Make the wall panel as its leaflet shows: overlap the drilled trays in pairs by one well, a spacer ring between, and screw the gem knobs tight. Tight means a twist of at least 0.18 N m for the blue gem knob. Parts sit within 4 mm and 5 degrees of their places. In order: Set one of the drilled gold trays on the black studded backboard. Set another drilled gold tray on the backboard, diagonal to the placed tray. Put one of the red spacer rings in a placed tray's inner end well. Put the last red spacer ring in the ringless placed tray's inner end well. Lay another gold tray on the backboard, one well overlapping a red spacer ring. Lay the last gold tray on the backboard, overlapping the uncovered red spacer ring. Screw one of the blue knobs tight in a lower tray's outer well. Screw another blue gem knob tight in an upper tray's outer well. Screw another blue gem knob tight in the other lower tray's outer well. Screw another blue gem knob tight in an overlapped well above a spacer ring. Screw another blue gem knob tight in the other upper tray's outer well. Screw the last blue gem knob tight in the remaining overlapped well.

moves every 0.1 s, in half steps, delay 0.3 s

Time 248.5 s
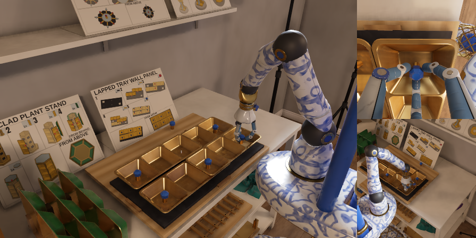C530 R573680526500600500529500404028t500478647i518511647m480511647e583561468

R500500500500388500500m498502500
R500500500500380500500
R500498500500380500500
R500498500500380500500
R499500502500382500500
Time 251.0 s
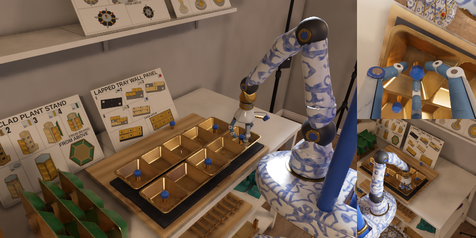C530 R573680526500600500423500436039t500472647i524514646m476514646e605555486

R500500500500382500500
R500498500502394501500e503500499
R502498501502424501500
R501500498500448500500e510500507
R501502498500456500500e527502526
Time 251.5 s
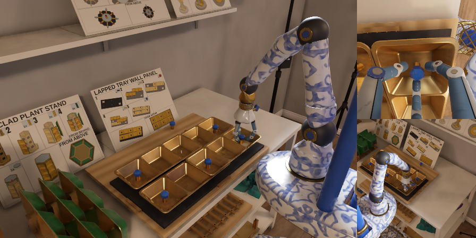C530 R573680527500600499532499405039t500472647i524514646m476514646e607555488

R500500500500458500500e541504539
R500498500500458500500e548508545
R500500500500448500500e561516558
R500500500499440502500e576528573
R499498502499456502500e561524558
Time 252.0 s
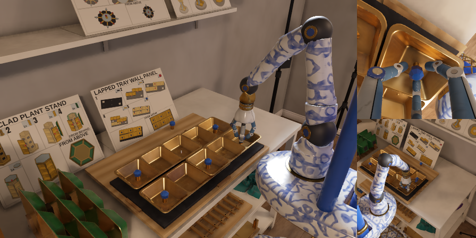C530 R573680526501600500572499431039t500472647i524514646m476514646e612555493

R497498501499482502500
R496500498500496500500
hold
Rt500502500i499500500m501499500
R502500501500502500500t500505500i496498500m504498500
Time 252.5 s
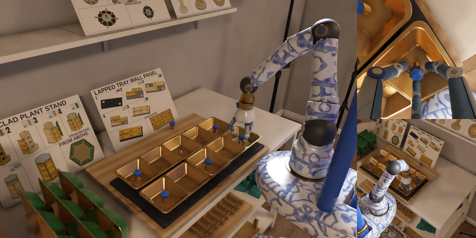C530 R573680526501600500592500460039t500472647i524514646m476514646e626560506

R503500499500504500500t500505500e508502506
R501498498500506500500t500505500m504498500e511504510
R500498500500506500500t500505500i496498500m504498500e509504509
R500500500500506500500t500501499i497498500m504498500e508504506
R500500500500508500500t500500499i496498500m499500500e508504506
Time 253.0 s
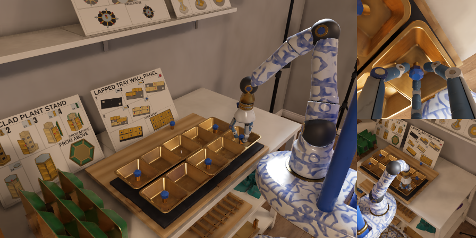C530 R573680526501600500591499458031t500477647i521512646m479512646e626560506

R502500501500526500500t500503499i499499499m502498499e505502504
R500500500500552500500t500510497i491495496m509494496
R500500500500580500500t500514495i487493493m516490492
R500500500500602500500t500514494i486493493m516489492
R500500500500612500500t500514494i484492492m516488491
